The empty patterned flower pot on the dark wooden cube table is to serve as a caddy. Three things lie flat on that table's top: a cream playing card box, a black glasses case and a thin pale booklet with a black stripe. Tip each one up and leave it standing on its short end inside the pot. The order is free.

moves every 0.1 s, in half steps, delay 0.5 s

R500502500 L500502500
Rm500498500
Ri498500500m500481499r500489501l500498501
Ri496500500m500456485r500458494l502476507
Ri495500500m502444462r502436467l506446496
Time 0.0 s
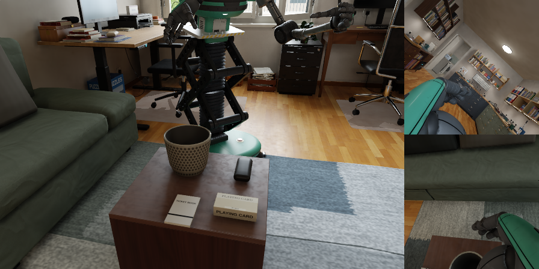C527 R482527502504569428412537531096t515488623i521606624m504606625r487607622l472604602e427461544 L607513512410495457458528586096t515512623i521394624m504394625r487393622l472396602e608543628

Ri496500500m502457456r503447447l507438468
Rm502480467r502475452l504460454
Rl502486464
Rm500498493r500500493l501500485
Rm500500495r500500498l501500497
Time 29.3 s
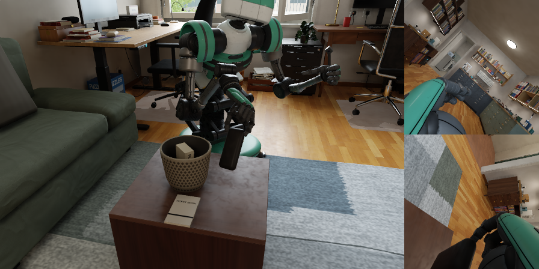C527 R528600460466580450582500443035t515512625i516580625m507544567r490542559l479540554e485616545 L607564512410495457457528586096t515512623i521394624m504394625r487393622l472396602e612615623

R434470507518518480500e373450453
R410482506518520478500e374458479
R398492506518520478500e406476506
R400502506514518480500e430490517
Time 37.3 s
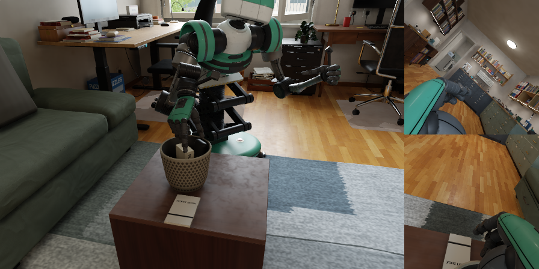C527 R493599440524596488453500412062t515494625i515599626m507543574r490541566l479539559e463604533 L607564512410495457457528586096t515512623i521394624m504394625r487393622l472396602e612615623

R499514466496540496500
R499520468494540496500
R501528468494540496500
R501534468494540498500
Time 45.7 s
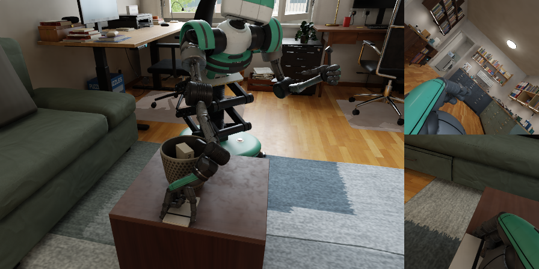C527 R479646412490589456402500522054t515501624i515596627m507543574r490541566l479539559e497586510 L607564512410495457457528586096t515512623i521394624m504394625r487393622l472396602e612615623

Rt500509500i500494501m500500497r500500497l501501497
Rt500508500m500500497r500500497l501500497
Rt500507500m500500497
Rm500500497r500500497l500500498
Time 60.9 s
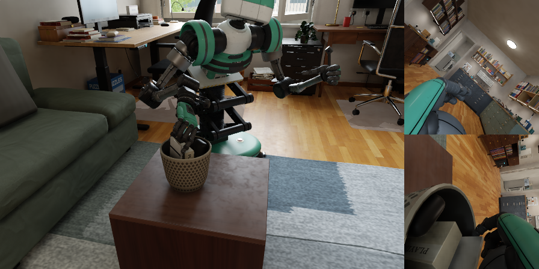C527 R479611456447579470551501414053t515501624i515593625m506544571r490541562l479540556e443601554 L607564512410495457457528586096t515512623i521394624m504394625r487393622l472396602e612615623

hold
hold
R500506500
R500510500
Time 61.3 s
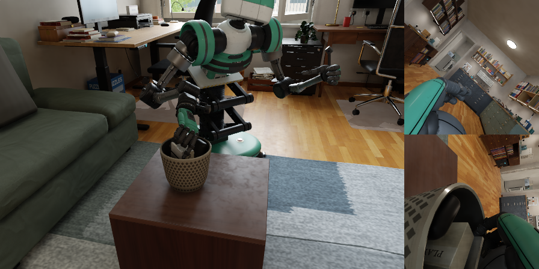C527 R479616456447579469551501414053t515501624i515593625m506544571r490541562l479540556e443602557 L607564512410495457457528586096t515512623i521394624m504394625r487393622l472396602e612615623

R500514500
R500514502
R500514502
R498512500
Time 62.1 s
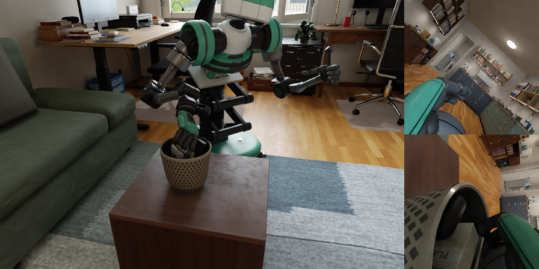C527 R479619457448580469551500414053t515501624i515593625m506544571r490541562l479540556e444603558 L607564512410495457457528586096t515512623i521394624m504394625r487393622l472396602e612615623

hold
hold
hold
Rt501502501i500498501
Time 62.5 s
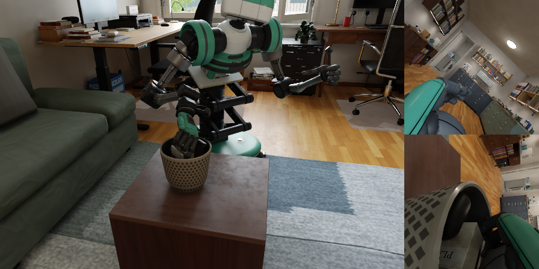C527 R479620456448580469551500414053t515501624i515593625m506544571r490541562l479540556e444603558 L607564512410495457457528586096t515512623i521394624m504394625r487393622l472396602e612615623

Rt500501500i500499500
Rt500499500i500501500
hold
Rt500498500i500502500
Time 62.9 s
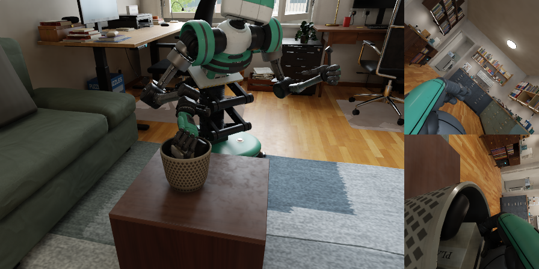C527 R479619456448580469551500414053t515501624i515593625m506544571r490541562l479540556e444603558 L607564512410495457457528586096t515512623i521394624m504394625r487393622l472396602e612615623

Rt500497500i500503500
Rt500494500i500505500
Rt500496500i500503500m500500502r500500502l500500502
Rm500500503
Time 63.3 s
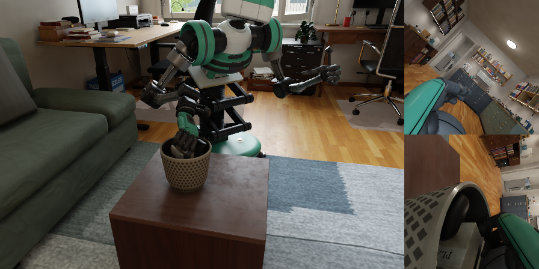C527 R479619456448580469551500414053t515500624i515593625m506544571r490541562l479540556e444603558 L607564512410495457457528586096t515512623i521394624m504394625r487393622l472396602e612615623

hold
Rt500501500m500500502r500500502l500500501
hold
hold
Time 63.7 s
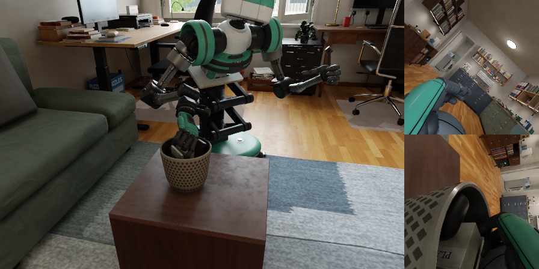C527 R479619456448580469551500414061t515495624i515599625m506544571r490541562l479540556e444603558 L607564512410495457457528586096t515512623i521394624m504394625r487393622l472396602e612615623

R500478500r500499501l500499501
R500450500
R496426502
R490416502500496500500l501500500
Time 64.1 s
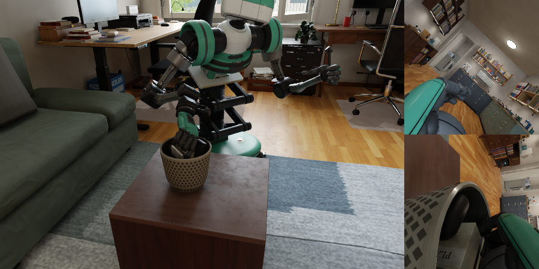C527 R479619456448580469551500414061t515495624i515599625m506544574r490541565l478540558e444603558 L607564512410495457457528586096t515512623i521394624m504394625r487393622l472396602e612615623

R462420501502490496500
R432428499504484494500
R408444500506480490500
R398454498508478490500
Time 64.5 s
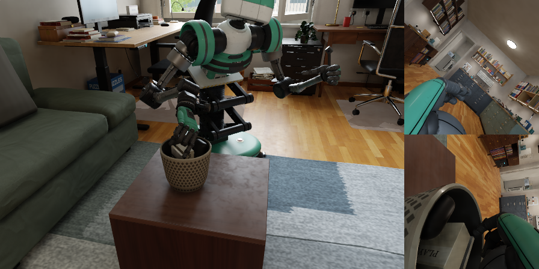C527 R479613456448580469551500414061t515495624i515599625m506544574r491540566l478539559e443602556 L607564512410495457457528586096t515512623i521394624m504394625r487393622l472396602e612615623

R396460498508476490500
R398460498508476490500
R406464498508478492500
R416468498508482494500
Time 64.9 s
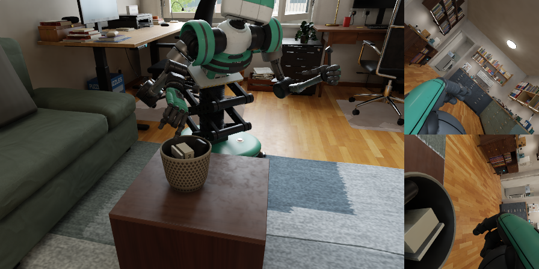C527 R470597456454582467558500418061t515495624i515599625m506544574r491540566l479539559e440599553 L607564512410495457457528586096t515512623i521394624m504394625r487393622l472396602e612615623

R432474499506484494500
R448480499506488496500
R472490499504494498500
R490498500
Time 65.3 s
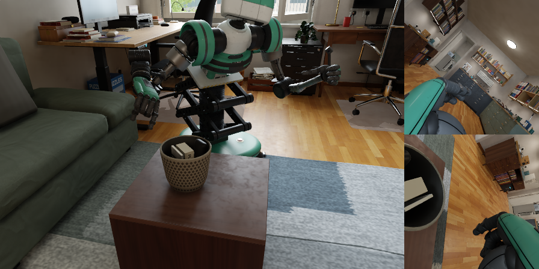C527 R452589455465587466570500428061t515495624i515599625m506544574r491540566l479539559e438596554 L607564512410495457457528586096t515512623i521394624m504394625r487393622l472396602e612615623

hold
hold
hold
hold
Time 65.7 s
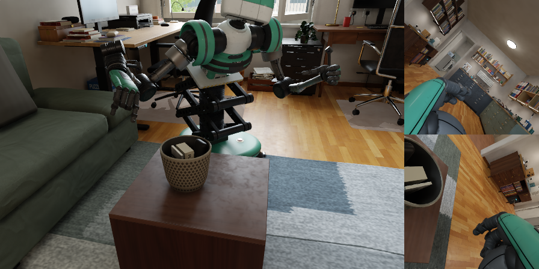C527 R438583455474590466578499437061t515495624i515599625m506544574r491540566l479539559e435590550 L607564512410495457457528586096t515512623i521394624m504394625r487393622l472396602e612615623

hold
hold
hold
hold
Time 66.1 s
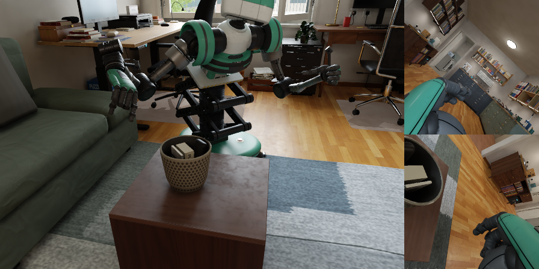C527 R436583455474591467578500438061t515495624i515599625m506544574r491540566l479539559e434590549 L607564512410495457457528586096t515512623i521394624m504394625r487393622l472396602e612615623

hold
hold
hold
hold
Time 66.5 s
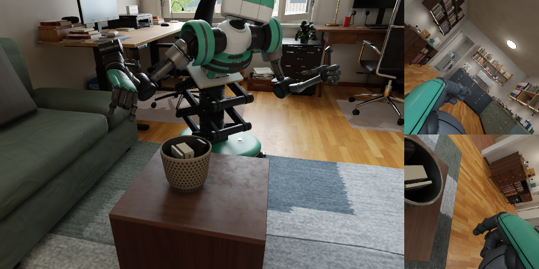C527 R436583455474591467578500438061t515495624i515599625m506544574r491540566l479539559e434590549 L607564512410495457457528586096t515512623i521394624m504394625r487393622l472396602e612615623

hold
hold
hold
hold
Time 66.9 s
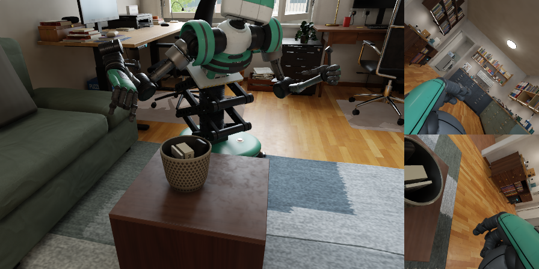C527 R436583455474591467578500438061t515495624i515599625m506544574r491540566l479539559e434590549 L607564512410495457457528586096t515512623i521394624m504394625r487393622l472396602e612615623

hold
hold
hold
hold
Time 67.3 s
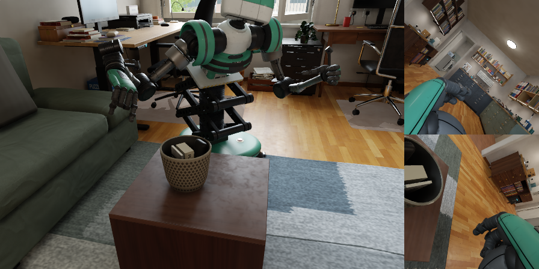C527 R436583455474591467578500438061t515495624i515599625m506544574r491540566l479539559e434590549 L607564512410495457457528586096t515512623i521394624m504394625r487393622l472396602e612615623

done
